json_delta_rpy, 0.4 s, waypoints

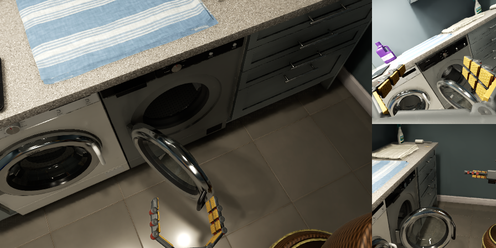R 612 -76 988, 29 -96 -7, -89 -24 -38, 132. Camera 566 143 1766, 8 -47 -88, -99 -16 -1

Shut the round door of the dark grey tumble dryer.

{"arm": {"position": {"x": -2.1, "y": -3.6, "z": -19.6}, "rotation": {"roll": 1.6, "pitch": 2.6, "yaw": 1.6}, "grip": 0.70}}
